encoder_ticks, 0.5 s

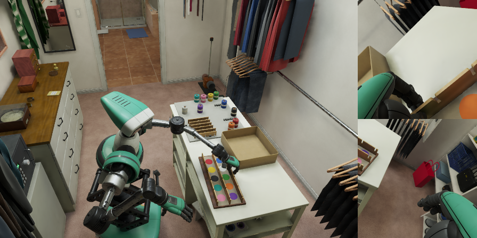R joints -60 77 117 108 97 -95 6, 378 -491 285, 0 0 -100, 100 0 0, 96, tips 15 -12 123, 21 106 124, 4 106 125, -13 107 122, -28 104 102. L joints 102 -2 -92 45 59 -67 60, 718 -40 48, 1 1 -100, -100 -10 -1, 0, tips 15 -39 125, 22 -55 125, 7 -53 126, -10 -43 56, -22 -42 51. Torso joints 167. Base. Camera 401 -1135 1293, -2 80 -60, 100 2 0
1360,2920,3376,3278,3146,968,2117,96,15,-12,123,21,106,124,4,106,125,-13,107,122,-28,104,102,3214,2027,997,2563,2719,1287,2729,0,15,-39,125,22,-55,125,7,-53,126,-10,-43,56,-22,-42,51,167,0,0,2048

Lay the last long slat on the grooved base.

1359,2919,3376,3278,3146,968,2117,96,15,-12,123,21,106,124,4,106,125,-13,107,122,-28,104,102,3214,2026,997,2562,2719,1287,2730,12,15,-32,125,19,-62,125,6,-62,126,-10,-42,57,-22,-41,52,167,0,0,2048
